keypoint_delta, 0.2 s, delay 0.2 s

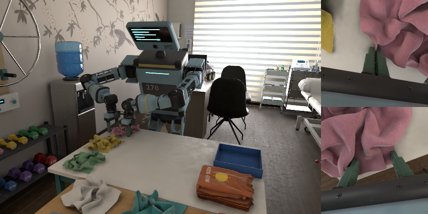R -320 607 1502, 3 100 -1, -55 1 -83, 64. L -199 607 1404, -2 100 2, 35 -2 94, 3. Base. Camera 1420, 0 28 96, 100 -2 0

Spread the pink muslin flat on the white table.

R503504504514499522488501482 L500504500503500504500500495 B500500500
